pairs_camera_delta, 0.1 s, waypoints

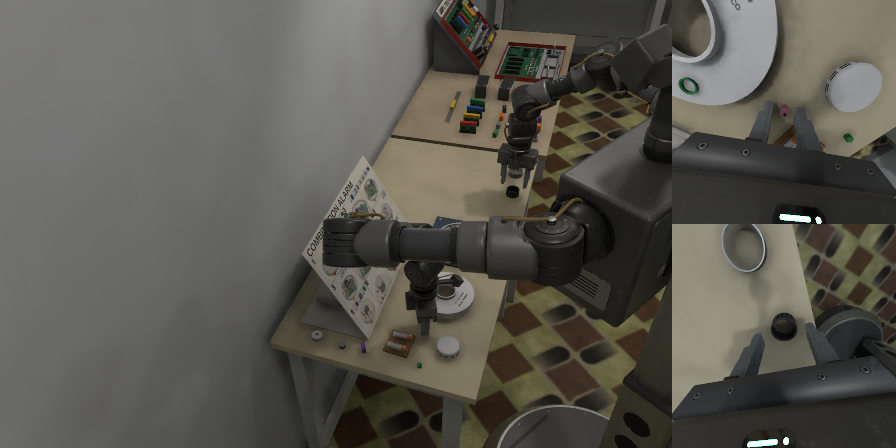R 561 -133 1892, 8 75 65, 88 25 -40, 58. L 224 257 1532, 9 76 65, 3 65 -76, 30. Base. Camera 1227, -9 -76 -65

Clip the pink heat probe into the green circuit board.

R: position x=+0 y=+0 z=+0 | L: position x=+0 y=+0 z=+0 rotation rx=+0.4 ry=+0.0 rz=-0.2 grip=-30 | base forward=+0 left=+0 turn_left=+0.0
